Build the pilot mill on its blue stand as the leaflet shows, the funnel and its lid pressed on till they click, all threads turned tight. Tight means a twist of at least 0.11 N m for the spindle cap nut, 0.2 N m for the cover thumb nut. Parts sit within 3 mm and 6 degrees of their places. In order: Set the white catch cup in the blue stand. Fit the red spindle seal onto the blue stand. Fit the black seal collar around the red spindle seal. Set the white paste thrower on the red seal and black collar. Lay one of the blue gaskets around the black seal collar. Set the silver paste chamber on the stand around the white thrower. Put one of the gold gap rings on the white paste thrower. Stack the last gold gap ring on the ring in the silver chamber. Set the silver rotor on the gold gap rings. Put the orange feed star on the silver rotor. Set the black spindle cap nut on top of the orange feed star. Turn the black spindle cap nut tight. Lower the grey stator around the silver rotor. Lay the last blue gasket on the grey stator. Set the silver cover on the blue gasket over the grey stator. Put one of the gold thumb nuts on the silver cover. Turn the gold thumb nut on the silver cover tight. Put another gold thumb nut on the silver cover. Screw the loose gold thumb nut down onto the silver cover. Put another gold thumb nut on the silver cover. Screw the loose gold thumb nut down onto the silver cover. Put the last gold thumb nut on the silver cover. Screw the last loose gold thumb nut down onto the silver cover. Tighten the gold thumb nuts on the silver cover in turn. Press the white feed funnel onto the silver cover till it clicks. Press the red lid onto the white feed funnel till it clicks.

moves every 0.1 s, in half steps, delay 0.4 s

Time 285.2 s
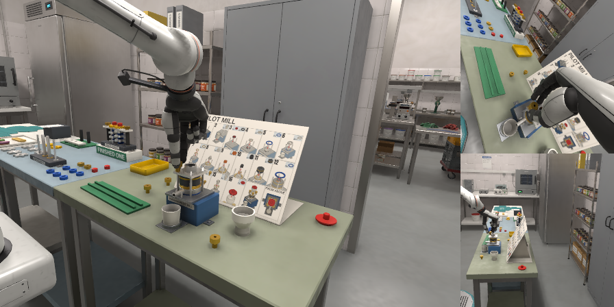C515 R465552424501600500491500600024t522545677i533590678m509590678r486557593l470556584e383451355

R498502500498482502500t500504499i500499499m500499499r500500499
R500502498498500502500t500510497i499497498m500497498r500500496l500500497
R500502498500518502500t501516495i499495498m500496497r500500496l501501496
R498502498500542500500t501516495i499494498m499494498r500500496
R496500498500560500500t501514496r500500496l501501496
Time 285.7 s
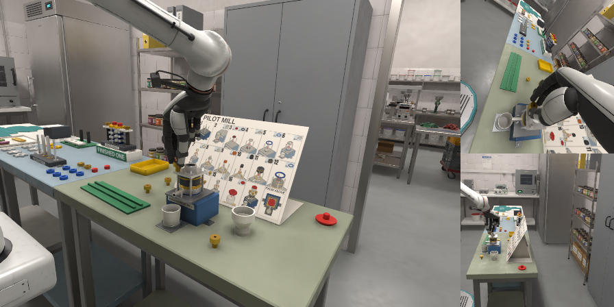C515 R465551424501600501446499584016t522547677i534585679m509584678r486557594l470556585e398454361

R496500500500566500500i499494498r500500496
R498502500500566498500t503510497i499495499m500495498r500501496l501501497
R498502500500568498500t503505499i499498500m500498499r500501496l500501497
R498500500502568498500
R498502500502562498500i499499499r499501500l500499500
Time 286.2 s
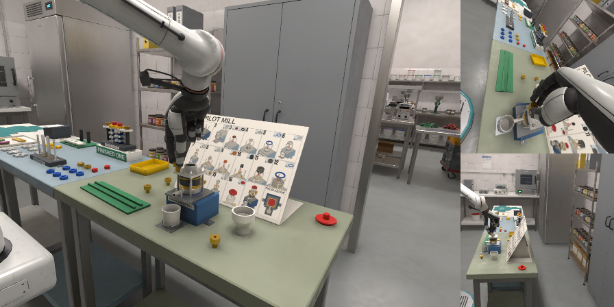C515 R465551424499600500469499595013t520550676i534584677m508584677r486557589l470557580e391452358

R498502500500556496500
R496502500498552498500
R496502500500546498500r500500502l501500502
R498502500500542498500t504505499
R498502500500540498500
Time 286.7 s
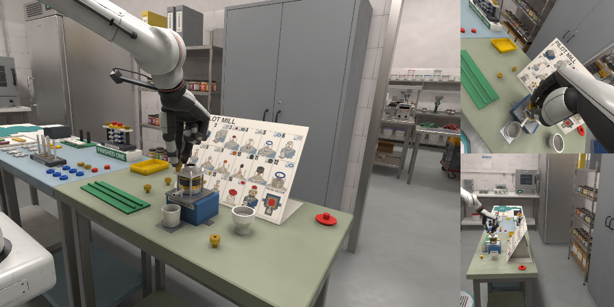C515 R465551424499600501530500595014t520549676i534584678m508584677r486558584l470558576e373451351

R498502500500538498500i499497500
R498502500498538498500
R498504502498536500500
R500504500500536500500
R500504500500538498500
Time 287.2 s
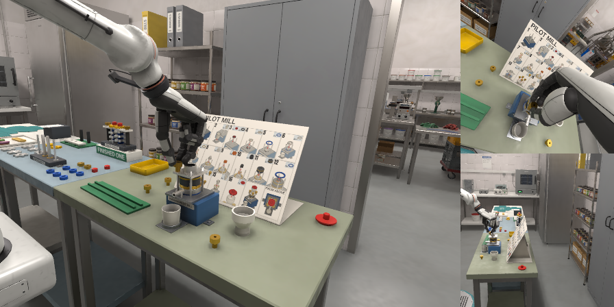C515 R465552424499600500567500574013t520550676i533585677m508584677r486558587l470557578e365452345

R500504500498538498500
R500504500498540500500
R500506500498546500500
R500506500498554500500
R500506500498560500500
